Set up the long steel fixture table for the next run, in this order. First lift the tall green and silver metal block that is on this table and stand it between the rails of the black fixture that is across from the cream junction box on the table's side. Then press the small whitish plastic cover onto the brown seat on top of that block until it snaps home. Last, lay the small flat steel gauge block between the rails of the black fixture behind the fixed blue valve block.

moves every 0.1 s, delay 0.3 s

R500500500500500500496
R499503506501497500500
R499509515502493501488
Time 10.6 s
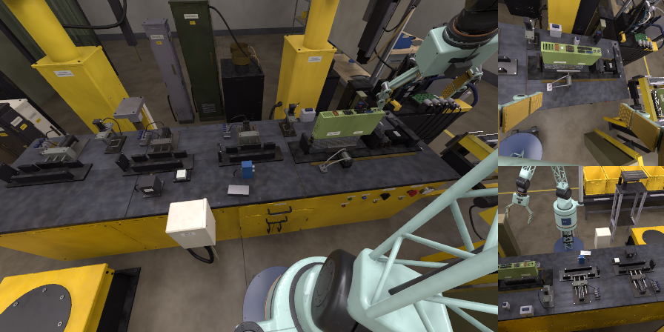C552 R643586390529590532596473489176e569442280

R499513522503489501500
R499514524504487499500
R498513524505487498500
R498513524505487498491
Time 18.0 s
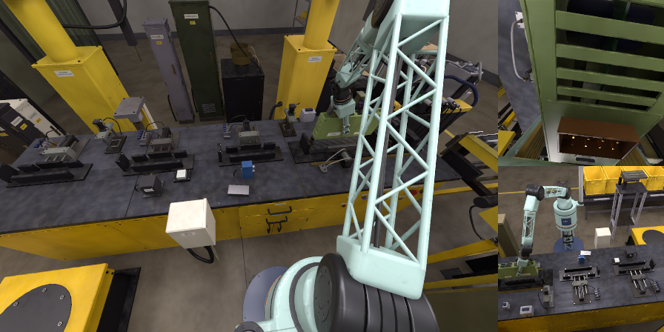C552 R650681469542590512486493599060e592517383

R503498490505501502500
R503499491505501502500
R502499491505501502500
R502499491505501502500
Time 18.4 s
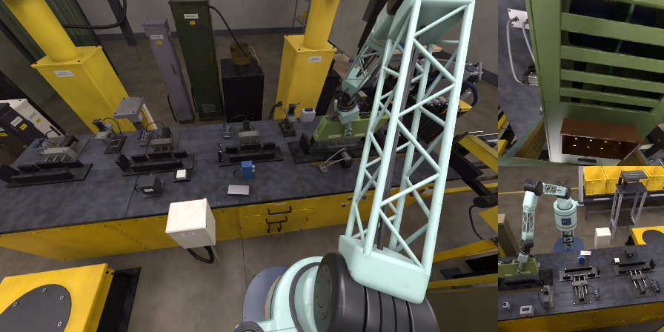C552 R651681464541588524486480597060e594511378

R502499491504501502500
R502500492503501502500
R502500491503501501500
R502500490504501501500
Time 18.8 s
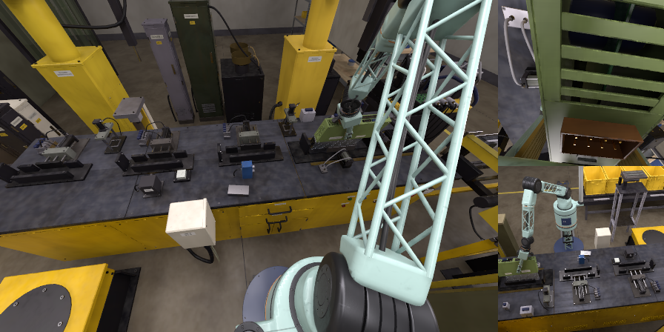C552 R651681460539586533487470594060e597508374

R502500490503501501500
R502500490503501501500
R501500493504501500500
R502500493505501499500
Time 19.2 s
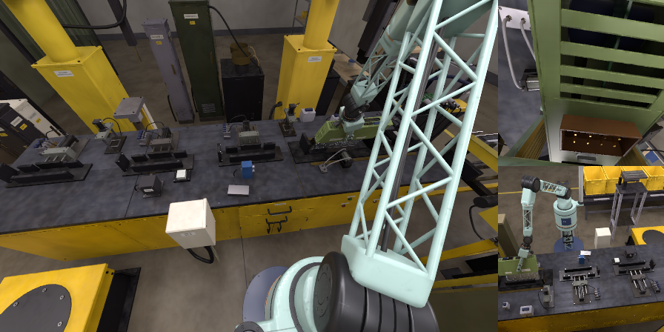C552 R652681457538584540487462592060e600506372

R502499494504500500500
R503498493503501500500
R504498493504500500500
R503498493505500500500
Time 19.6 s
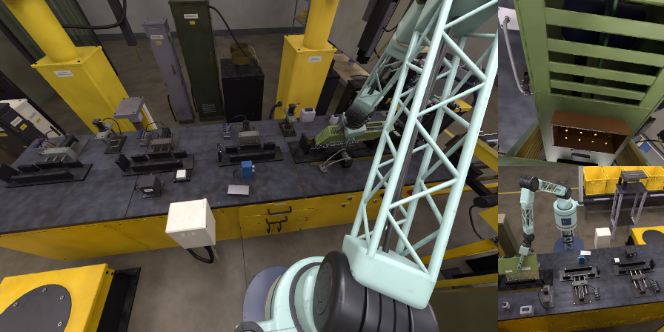C552 R652682453536580549488452587060e603506371

R503496494505500499500
R504495494504500499500
R503494494506501499500
R503493492507500499500
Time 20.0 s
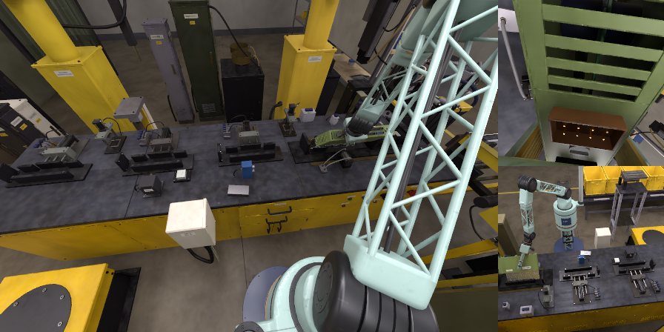C552 R652684450534575557490443582060e607508370

R503493489509501500500
R504493486511501501500
R502494484515501502500
R503491484516501502500
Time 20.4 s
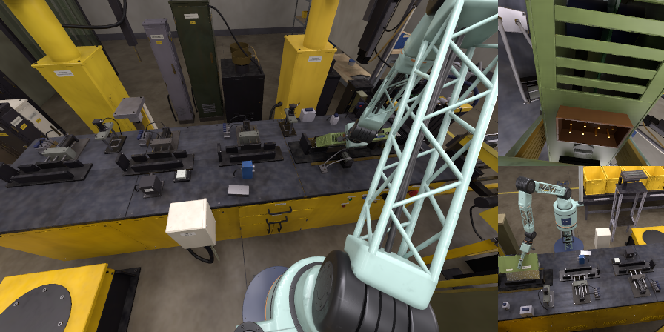C552 R653685448533570564490436576060e612511370

R503485488511501501500
R503474494508501501500
R502463497508501500500
R500448499508501499500
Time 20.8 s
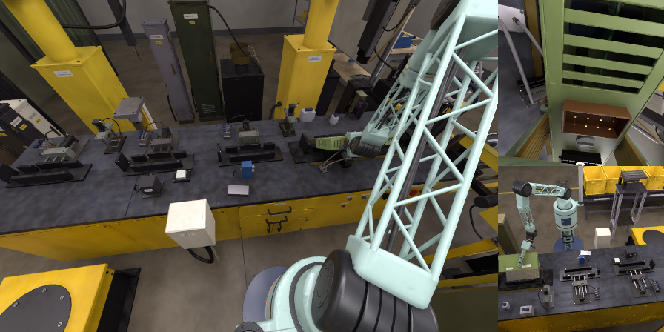C552 R653685442532557575492423563060e621519370

R498447501
R492451504
R484457504
R470466500
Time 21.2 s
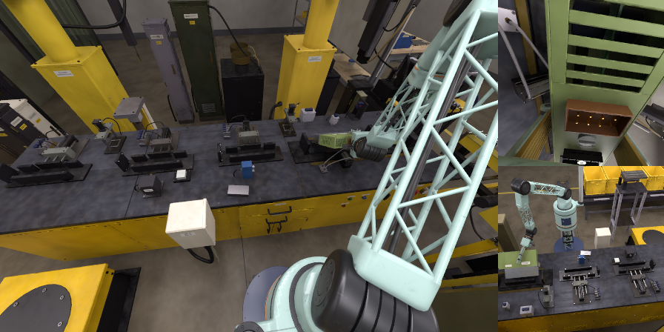C552 R653675440532553579494418557060e622513366

R455479495
R446489493
R444492493
R444491493503498500500
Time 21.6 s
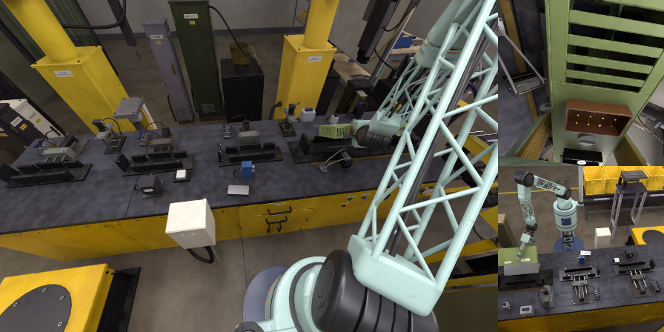C552 R647661442533552579494418557060e611499361

R444490492
R446491492
R447491492
R453490494
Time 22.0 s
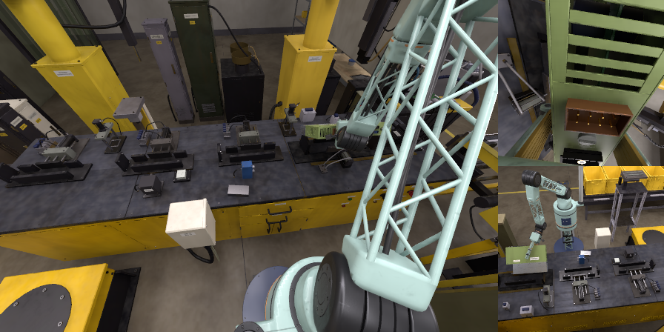C552 R625659439534551579494417556060e594498367

R460490494
R471490495
R479491496
R488491497
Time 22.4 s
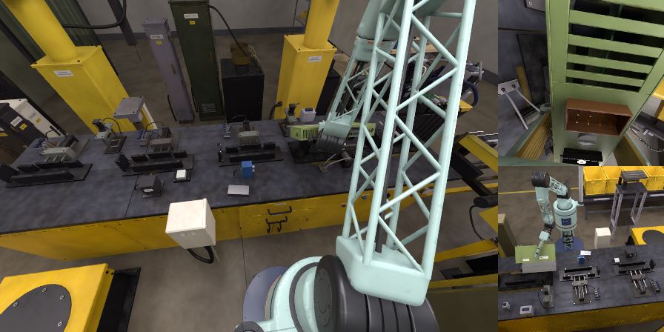C552 R603659436534551579494418556060e576497372

hold
hold
R493492497
R483492495504500499500
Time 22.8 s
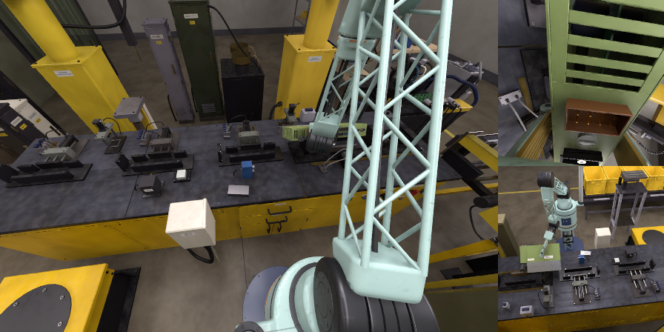C552 R594658436532552579494418556060e567497373

R472492494
R466492493
R458492492
R451491491503498500500
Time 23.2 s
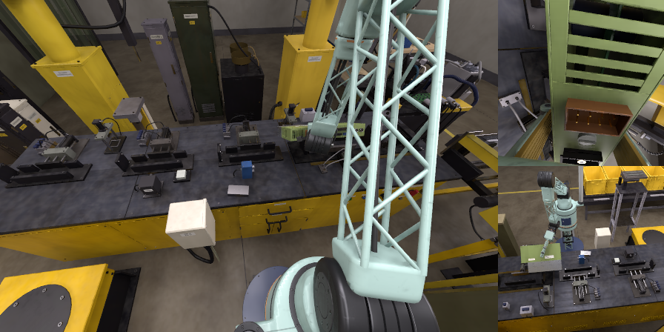C552 R591658435532551580494417555060e564497374

R446491491
R444492491503498500500
R443492491
R442491490
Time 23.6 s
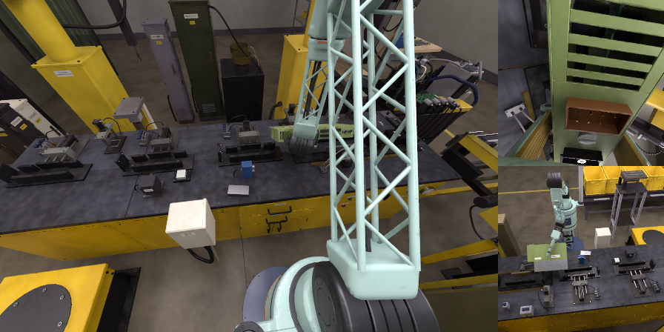C552 R575658433533550580494417555060e546497375

R442491490504497500500
R443491491
R443492491
R443492490
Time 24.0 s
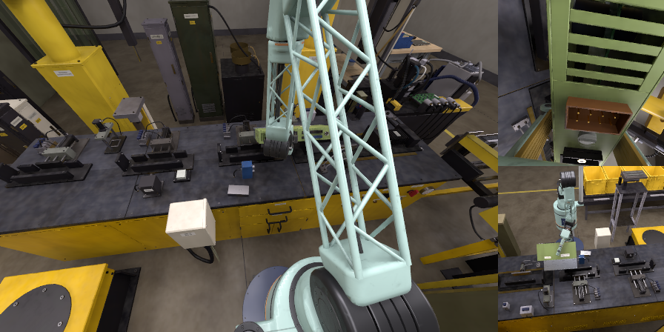C552 R551658430533551580494417555060e521497371

R442491490503497501500
R442491490
R444493490
R444492490
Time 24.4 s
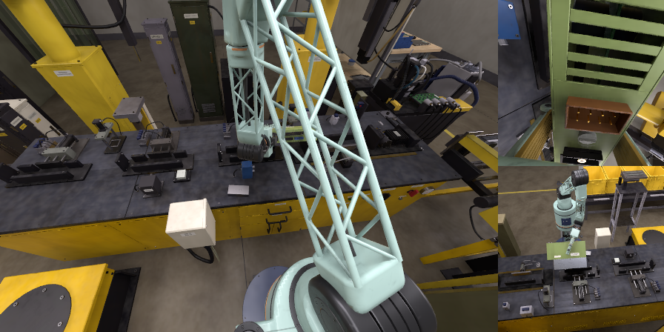C552 R528658427533550580494417555060e498497363

R443492490
R443491491504497501500
R444492491
R444492491
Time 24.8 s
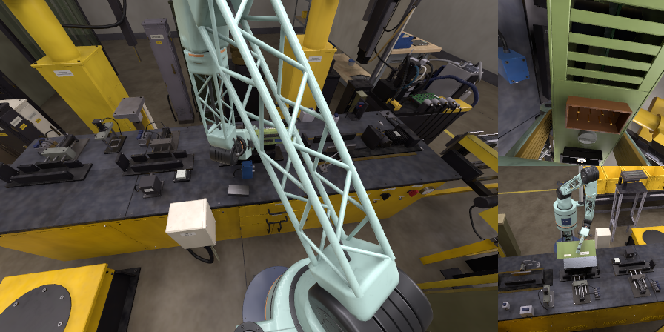C552 R504658423533550580494417555060e479497352

R443492490
R443492490
R444492490
R444492491
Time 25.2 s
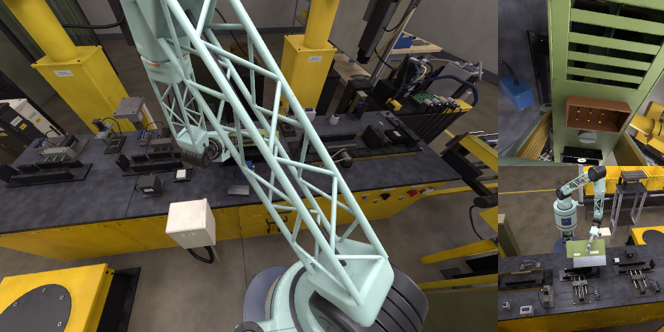C552 R480657420533550580494416554060e464498341

R444492491
R443492490
R444492490
R443493490
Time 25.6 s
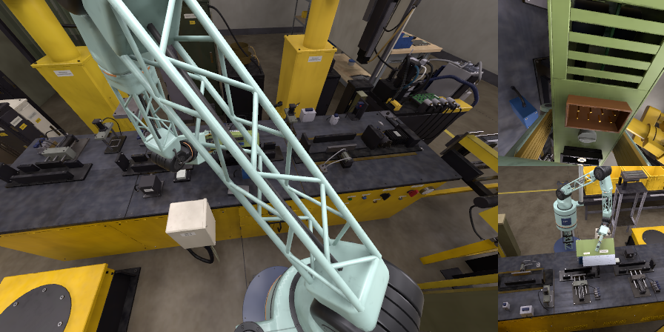C552 R457657417533550580494416554060e452501330

R444495490
R444497490
R446498490
R447500489
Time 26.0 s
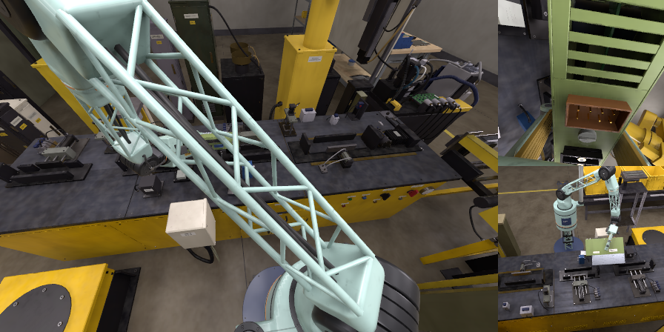C552 R433658414533550580494417555060e441505322

R448502489
R449504488503497501500
R450504489
R452505488502496502500
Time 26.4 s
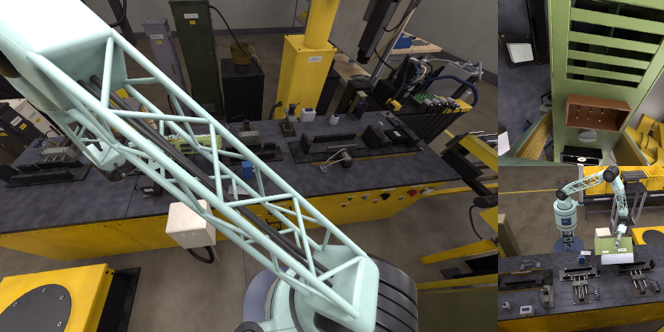C552 R410660410533550580494416555060e431513315

R453506488503496502500
R454505488503497501500
R455505489
R458504490503497501500
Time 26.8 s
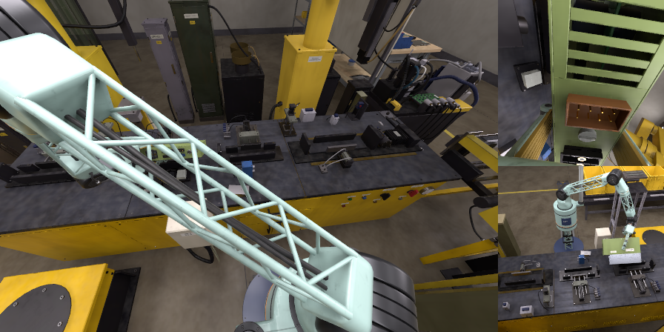C552 R389666405533551579494417556060e421524310

R466501492
R473499493
R480497494
R486496496
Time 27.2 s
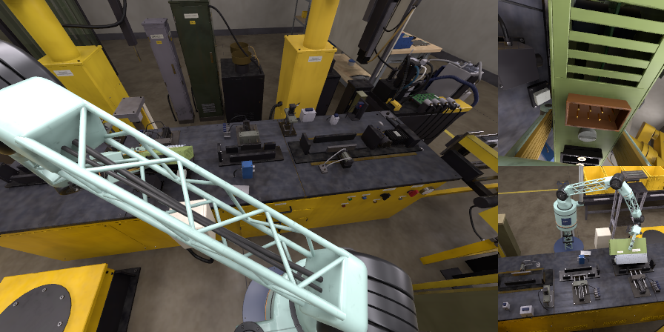C552 R371671401534552578493418557060e413537306

R493493499
hold
hold
hold
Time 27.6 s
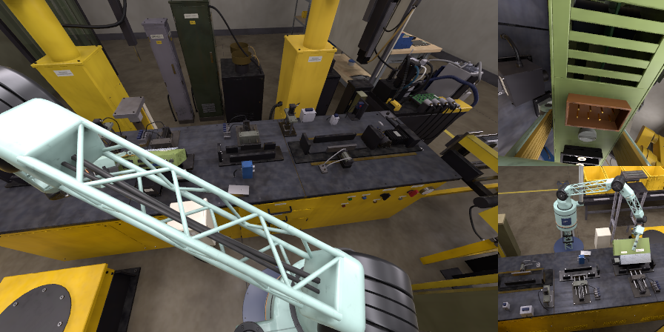C552 R361675399532552579493418557060e409543303

R498496498501500500500
R496502498500498501500
R497504498497498500500
R499500499495500498500
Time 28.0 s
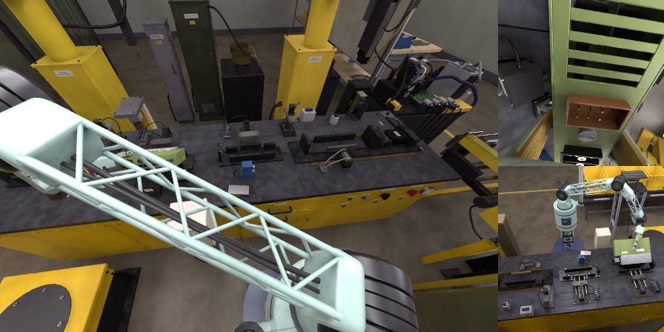C552 R361674399531552579492418557060e409542303

R498496502494500499500
R498493505495499501500
R499491505492499500500
R499488506490499499500
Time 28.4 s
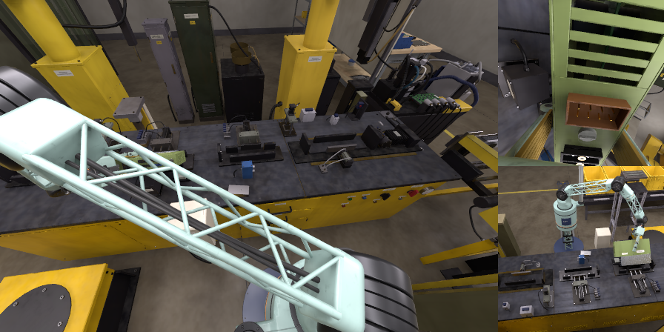C552 R360679399531559575491423564060e410543305

R499487507488500498500
R499487507488499497500
R498488508488500498500
R498488509487499498500
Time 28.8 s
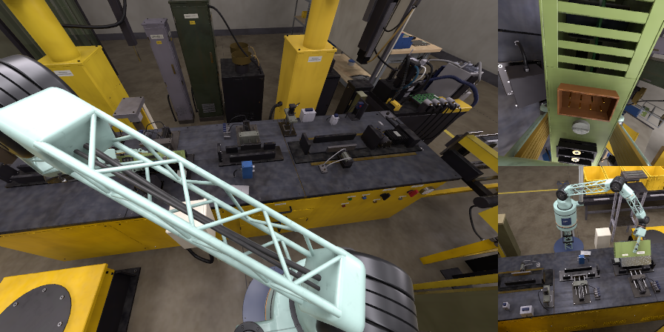C552 R359678403530567567492431572060e413540310

R498489509486499498500
R498489510486499498500
R498489510486499498500
R500499511485499498500
